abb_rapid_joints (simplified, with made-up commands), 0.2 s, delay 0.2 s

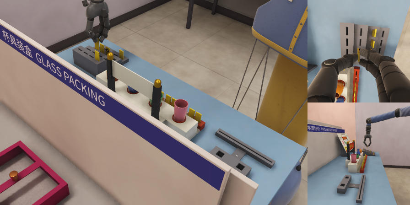R joints 113 62 -124 96 -73 7 -73, 752 -560 153, 5 0 -100, -96 -26 -5, 0, tips 0 -12 176, 15 10 178, -15 11 178. Torso joints 695. Base. Camera 1329 680 942, -45 -61 -65, -83 56 6
MoveAbsJ [113.3,62.1,-124.4,96.2,-72.6,7.3,-72.8], v10, fine, tool0;
g_MoveTo 0.0;
Set_thumb [0.0,-12.1,175.9];
Set_index [15.2,10.3,177.6];
Set_middle [-15.2,10.6,177.7];
Set_torso [694.9];
Set_base [0.0,0.0,0.0];

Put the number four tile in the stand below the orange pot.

MoveAbsJ [112.5,62.1,-122.7,108.7,-68.7,1.8,-60.5], v300, fine, tool0;
Set_thumb [0.0,-4.6,172.5];
Set_index [15.2,4.9,175.8];
Set_middle [-15.2,4.1,175.2];
